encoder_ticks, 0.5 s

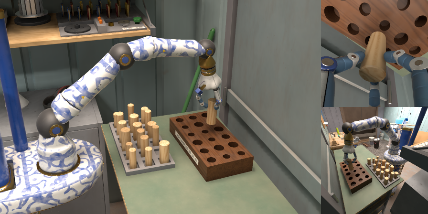R joints -4 46 -8 53 8 70 -98, 700 12 198, 19 2 -98, -10 100 0, 35, tips 0 -26 146, 22 13 146, -22 12 146. Torso joints 591. Base. Camera -35 -1300 989, 32 82 -48, 93 -36 0
1999,2573,1957,2649,2134,2850,931,35,0,-26,146,22,13,146,-22,12,146,591,0,0,2048

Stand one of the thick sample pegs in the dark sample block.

2000,2692,1943,2480,2135,2897,1017,20,0,-16,143,10,6,141,-9,5,141,591,0,0,2048
